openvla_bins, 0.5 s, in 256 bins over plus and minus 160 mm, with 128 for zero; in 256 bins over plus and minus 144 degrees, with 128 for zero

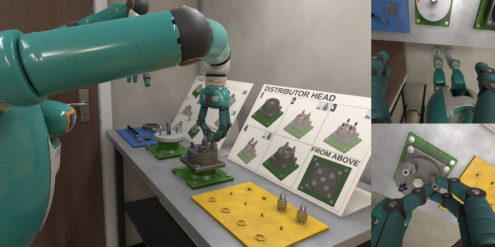R 78 38 805, -3 97 25, 86 15 -49, 0, tips 0 -8 145, 12 11 147, -12 1 143. L -157 -147 934, -2 97 24, 49 22 -85, 126, tips 0 75 145, 12 -74 147, -12 -74 147. Base. Camera 355, 2 -97 -23

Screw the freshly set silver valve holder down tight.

126 128 132 127 172 139 0 128 128 128 128 128 128 128 128 128 128 128 128 128 128 128 255 128 128 128 128 128 128 128 128 128 128 128 128
